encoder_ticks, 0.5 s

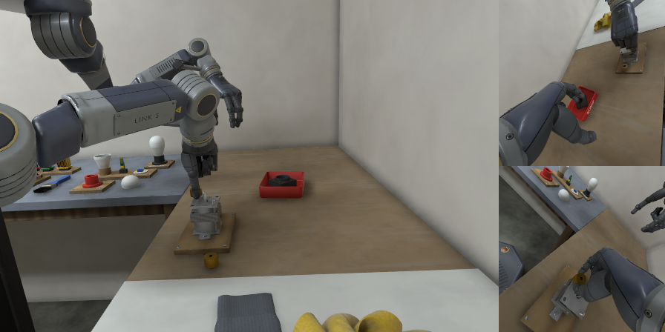R joints -17 54 -58 61 74 -74 -56, 360 211 97, -1 -1 -100, -47 88 -1, 9, tips 15 30 124, 16 63 125, 7 45 63, -10 42 56, -22 41 51. L joints 107 56 -60 92 85 -95 -52, 322 501 206, 0 0 -100, -88 48 0, 74, tips 15 -2 124, 24 -92 126, 6 -91 126, -10 -40 66, -21 -39 59. Torso joints 628. Base. Camera 692 -389 326, -31 91 -26, 95 30 -6
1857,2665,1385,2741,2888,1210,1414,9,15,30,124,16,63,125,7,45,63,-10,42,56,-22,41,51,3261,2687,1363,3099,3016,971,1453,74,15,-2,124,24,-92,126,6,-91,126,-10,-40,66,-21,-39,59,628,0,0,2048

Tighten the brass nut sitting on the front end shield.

1885,2529,1339,3006,2339,1261,2278,0,18,51,117,19,44,118,7,45,63,-10,44,55,-22,42,50,3260,2688,1364,3098,3017,971,1453,74,15,-2,124,24,-92,126,6,-92,126,-10,-40,66,-21,-39,59,628,0,0,2048
